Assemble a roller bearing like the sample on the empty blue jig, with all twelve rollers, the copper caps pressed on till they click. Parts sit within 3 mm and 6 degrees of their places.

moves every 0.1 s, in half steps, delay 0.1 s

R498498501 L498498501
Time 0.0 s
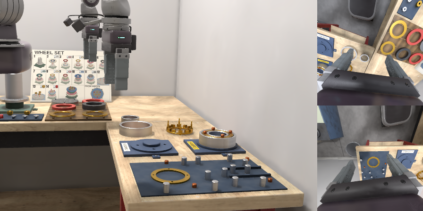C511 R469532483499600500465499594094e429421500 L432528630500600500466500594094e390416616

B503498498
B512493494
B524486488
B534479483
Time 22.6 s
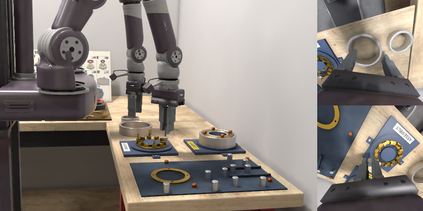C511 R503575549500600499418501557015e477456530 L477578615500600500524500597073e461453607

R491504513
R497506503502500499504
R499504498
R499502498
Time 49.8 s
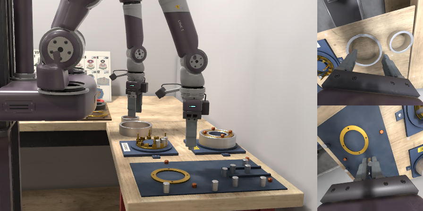C511 R516575512501600499508501600015e483455508 L477578614500600500524500597073e461452608

R432500593
R432500593
R432500593
R436500586
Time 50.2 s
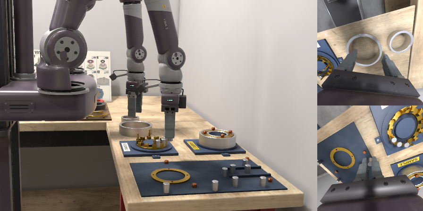C511 R502575531501600499508501600015e475454521 L477578614500600500524500597073e461452608

R445500575
R460500554
R474502533
R488504516502500501500
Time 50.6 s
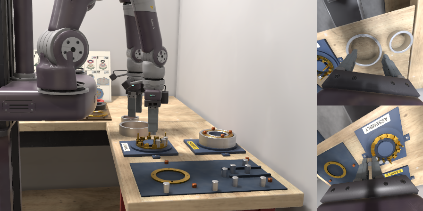C511 R492575545501600499508501600015e470454528 L477578615500600500524500597073e461452608

R497504503
R499504498
hold
R498500501
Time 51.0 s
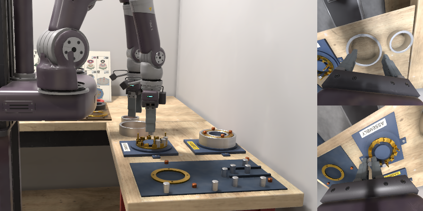C511 R492576546500600500508500600015e471455529 L477578614500600500524500597073e461452608

R498500501
R498500499
hold
hold
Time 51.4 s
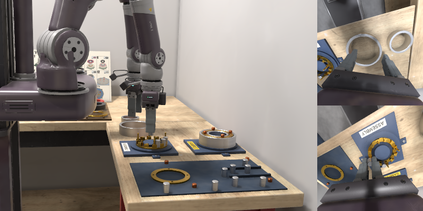C511 R492576546500600500508500600015e471455529 L477578614500600500524500597073e461452608

hold
R499514498
R499530496
R499536496502500499500
R498536499
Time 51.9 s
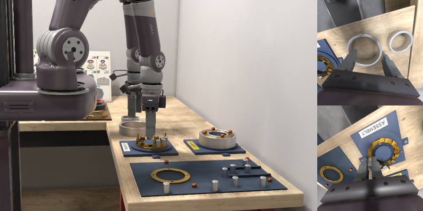C511 R492582546500600500508500600015e474459531 L477578614500600500524500597073e461452608

R498530501
R498520499
hold
R499502498
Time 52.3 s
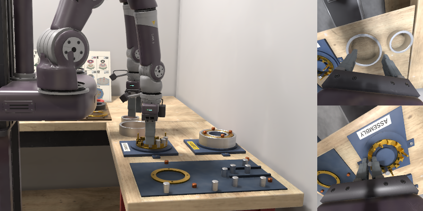C511 R492586546500600500508500600015e476462533 L477578615500600500524500597073e461452608

hold
hold
R499502498500500500510
R499502498500500500507
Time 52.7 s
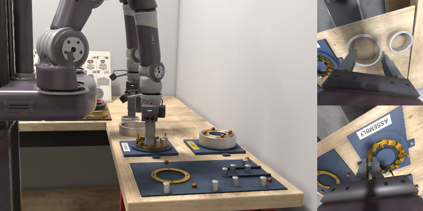C511 R492586546500600500508500600015e476463533 L477578614500600500524500597073e461453608

hold
hold
R498494499
R498484499
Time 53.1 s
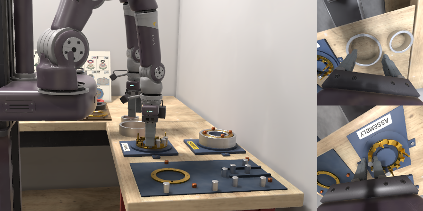C511 R492587546500600500508500600022e476463533 L477578614500600500524500597073e461452608

R498470499
R498458499
R503454495500502500500
R525470480500508500500
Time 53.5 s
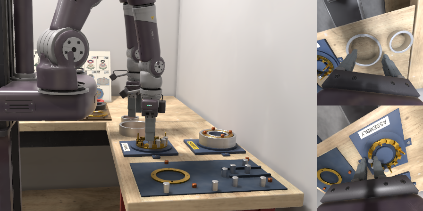C511 R492580546500600500508500600022e472456529 L477578614500600500524500597073e461452608

R551490462500514500503
R573498449500520500500
R581500443498522501500
R582498438498524501500
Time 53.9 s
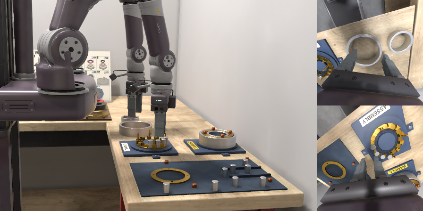C511 R504578538500600501519499598025e480457522 L477578614500600500524500597073e461452608

R582498438499524498500
R584498438499524498500
R584498439499524498503
R584500439498524499500
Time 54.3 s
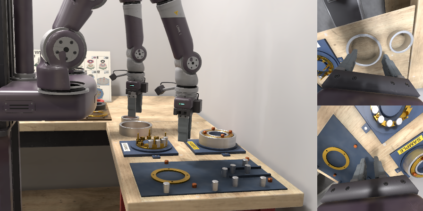C511 R522577526499600501536499593028e489461513 L477578614500600500524500597073e461452608

R582500440498524499500
R580502441499522498500
R577508444499520498500
R567522451499516498500
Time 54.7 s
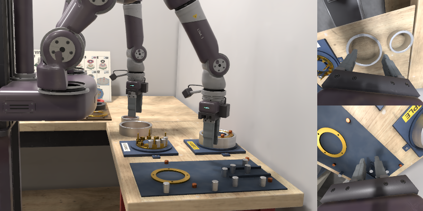C511 R539578513500600501551499586028e497468506 L477578614500600500524500597073e461452608

R551534462499510498500
R532532476
R517522487
R505512494
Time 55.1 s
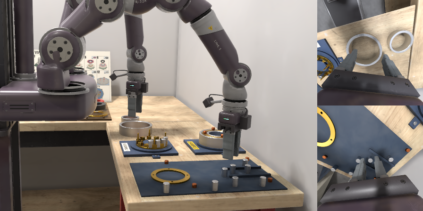C511 R549584507499600501557500582028e503475503 L478578614500600500524500597073e461452608

R499504498
hold
hold
hold
R498510501
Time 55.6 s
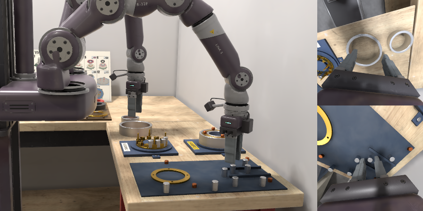C511 R549585506500600501557500582028e503476503 L477578614500600500524500597073e461452608

R498522499498500501500
R498524499
R498520499
R498512501
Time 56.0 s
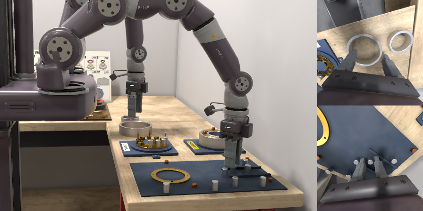C511 R549590506500600500556501583028e505480503 L478578614500600500524500597073e461452608

hold
hold
R499496498499500498482
hold
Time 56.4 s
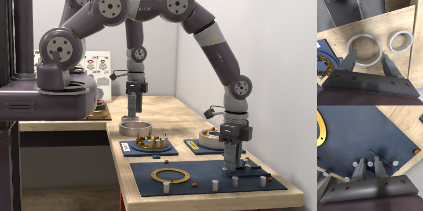C511 R549591506500600500557500582028e505480503 L477578614500600500524500597073e461452608

R498498501
hold
hold
hold
R498482499
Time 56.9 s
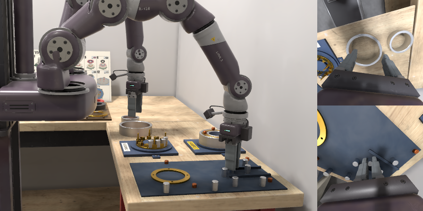C511 R549591506500600499557500582015e505480503 L477578614500600500524500597073e461452608

R496462501
R483438511
R463422523
R439438539501500502500
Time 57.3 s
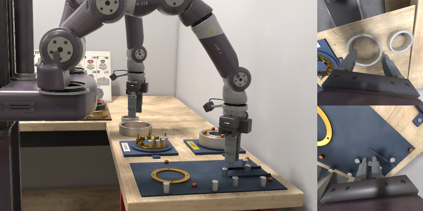C511 R546579508501600499556500583015e499470505 L478578614500600500524500597073e461452608

R420466553
R408486563
R406494563
R404498564
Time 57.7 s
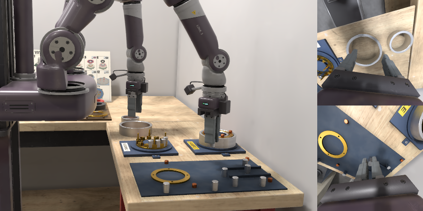C511 R528575521501600499557500582015e489460512 L477578614500600500524500597073e461452608

R406500561
R404500562
R402500565
R404500564
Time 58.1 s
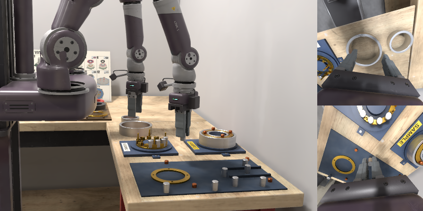C511 R508575534501600499557500582015e479456520 L477578614500600500524500597073e461452608

R406500561
R414500555
R425500549
R446500535
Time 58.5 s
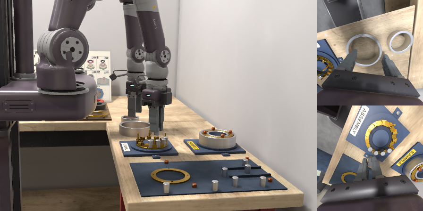C511 R491575545501600499557501582015e469453528 L477578614500600500524500597073e461452608

R465502521502500501500
R482504510
R492506502
R499504498
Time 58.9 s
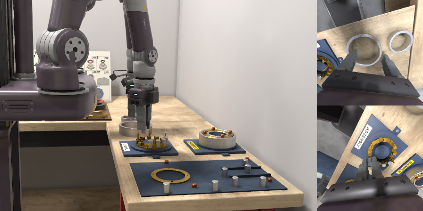C511 R486575548500600499557500582015e467454530 L477578614500600500524500597073e461452608

R499502498
hold
R498500499
hold
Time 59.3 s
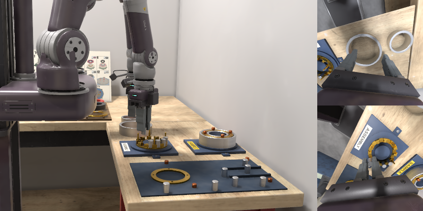C511 R486576548500600500557500582015e467454530 L477578614500600500524500597073e461452608

R499500498
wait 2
R499514498
R499528496
R499536496
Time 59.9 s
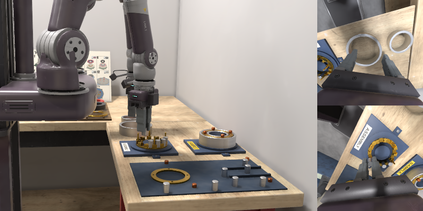C511 R486579548500600499557500582015e469457532 L477578614500600500524500597073e461452608

R499536498
R500530500
R499520498
hold
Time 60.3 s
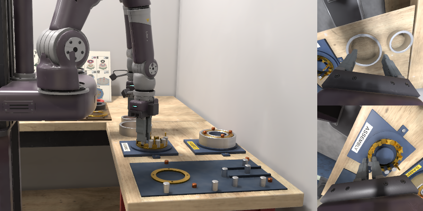C511 R486586548500600499557500582015e472462535 L477578615500600500524500597073e461452608

R499500498
hold
hold
R498500499500500500510
R498500499500500500507
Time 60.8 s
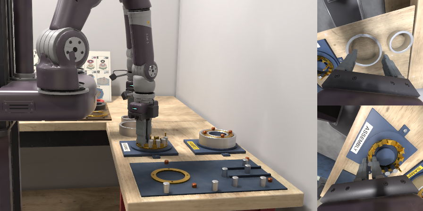C511 R486586548500600500557500582017e472462535 L477578614500600500524500597073e461453608

R499500498
hold
R498490499
R498478499
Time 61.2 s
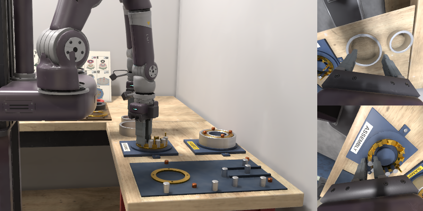C511 R486586548500600500557500582022e472462535 L477578614500600500524500597073e461452608

R498466499
R498456499
R512460486500504500500
R539480463500512500500
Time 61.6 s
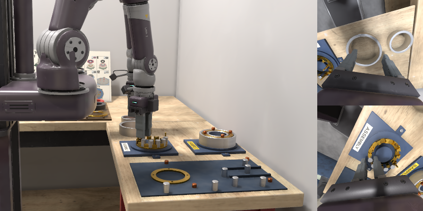C511 R487579548500600500557500582022e469456530 L477578614500600500524500597073e461452608

R561496444500518500503
R574498432500520500500
R579498429500522500500
R580500424500524500500
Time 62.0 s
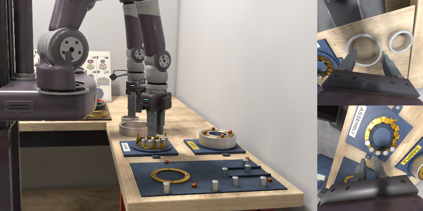C511 R502577535499600501569500573025e478456521 L478578614500600500524500597073e461452608

R580500424498524499500
R580498424498524499500
R580498426498524499503
R580498426498524499500
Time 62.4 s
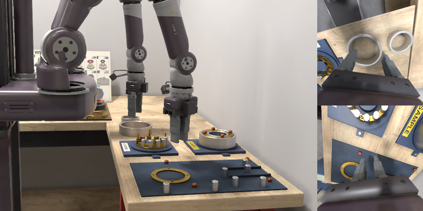C511 R517577521499600501579500561025e487459511 L477578614500600500524500597073e461452608

R580500426498522499500
R580504426499522498500
R570514433499520498500
R559528445498514499500
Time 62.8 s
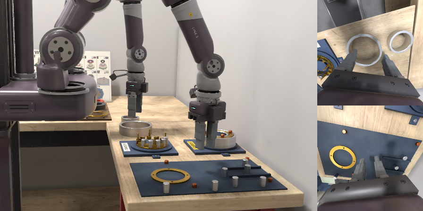C511 R534578506499600501588501547028e495465502 L477578614500600500524500597073e461452608

R542534460
R524530476499502496500
R509518489
R501506498
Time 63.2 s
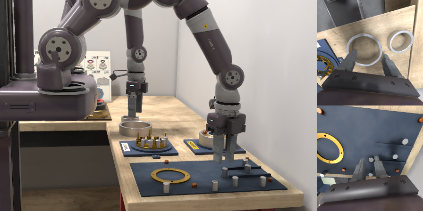C511 R542585499500600500590500543028e500472499 L478578614500600500524500597073e461452608

hold
hold
hold
hold
R498510501
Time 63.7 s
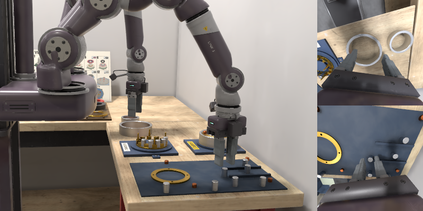C511 R542585499500600500590500543028e500472499 L477578614500600500524500597073e461452608

R499522502
R499526502
R498522501
hold
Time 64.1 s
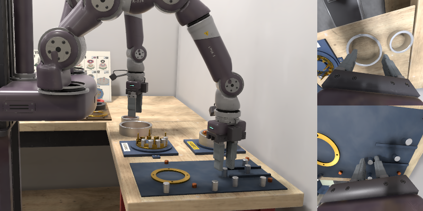C511 R542590499500600500590500543028e502476499 L478578614500600500524500597073e461452608

R498502499
hold
R498498501500500500482
R498498501
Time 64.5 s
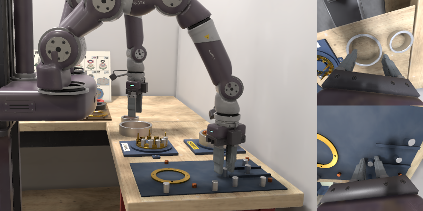C511 R542591499500600500590500543023e502476499 L477578614500600500524500597073e461452608

hold
hold
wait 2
R498480501
R494460502
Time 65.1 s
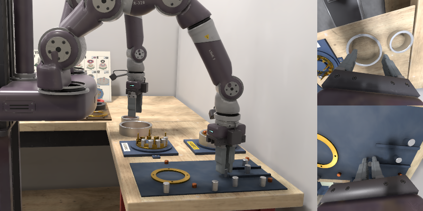C511 R542588499500600500590500543015e502475499 L478578614500600500524500597073e461452608

R482436516
R464422532
R441438553
R422466569
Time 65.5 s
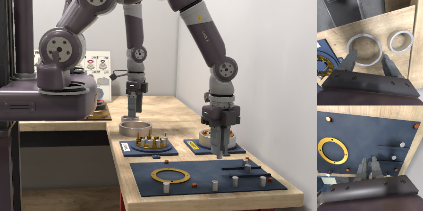C511 R533576507501600500590499543015e493463503 L477578614500600500524500597073e461452608

R417488577
R415496580
R413498580
R413500578
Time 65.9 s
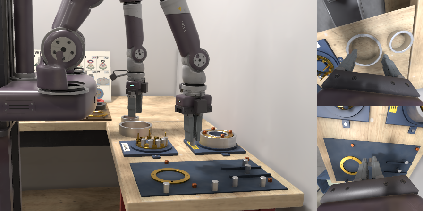C511 R515575524501600499590500543015e483457513 L477578614500600500524500597073e461452608

R411500579
R411498579
R411500579
R413500578
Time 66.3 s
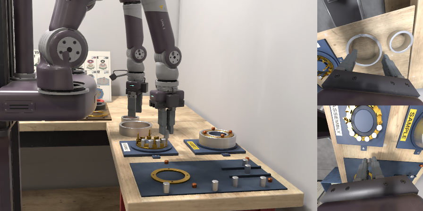C511 R499575538501600499590499543015e474454523 L477578614500600500524500597073e461452608

R419498572503500503500
R427500563
R447500547
R467502529
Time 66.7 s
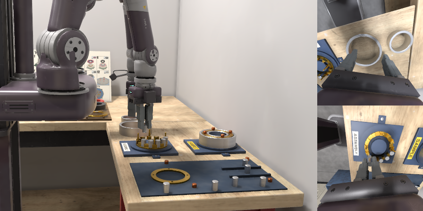C511 R485575551500600499590500543015e465454531 L477578615500600500524500597073e461453608

R483504513
R495504504
R499504498
R499502498
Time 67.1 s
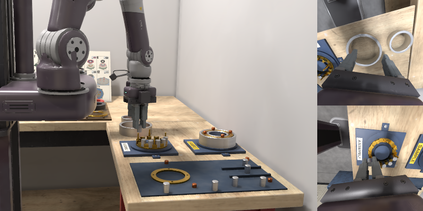C511 R483576553500600500590500543015e465454533 L477578614500600500524500597073e461452608

R498500499
R498500499
hold
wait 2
R498514499
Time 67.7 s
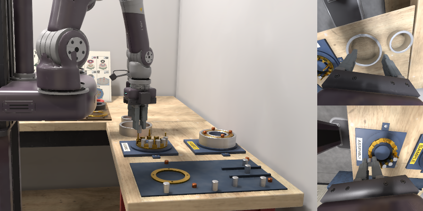C511 R483576553500600500590500543015e465455533 L477578614500600500524500597073e461452608

R498530499
R499538498
R498536499
R498528499
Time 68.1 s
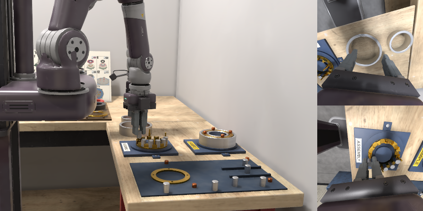C511 R483584553500600500590501543015e468460537 L477578615500600500524500597073e461452608

R498520499
hold
R499500498
R499500498
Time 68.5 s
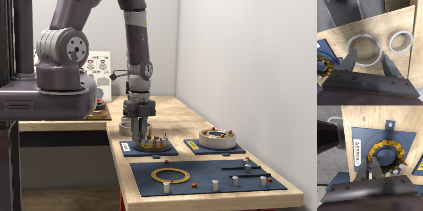C511 R483586553500600500590500543015e469462538 L477578614500600500524500597073e461452608

hold
R499500498500500500510
R499500498500500500507
hold
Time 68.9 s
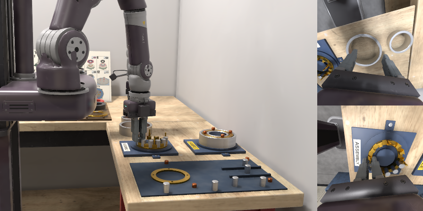C511 R483587553500600500590501543024e470463538 L477578615500600500524500597073e461453608

hold
R498496499
R498484499
R498472499
